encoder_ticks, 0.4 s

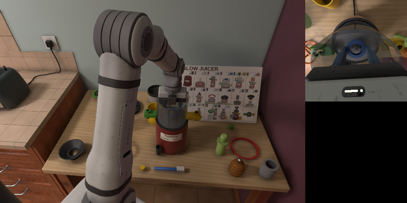R joints -8 20 113 0 47 -18, 524 66 215, 0 0 -100, 44 -90 0, 50. Torso joints 509. Base. Camera -56 -226 816, 64 43 -64, 53 -85 -4
1956,2274,3334,2047,2585,1846,50,509,0,0,2048

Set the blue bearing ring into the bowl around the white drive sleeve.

1955,2285,3340,2047,2568,1847,47,509,0,0,2048
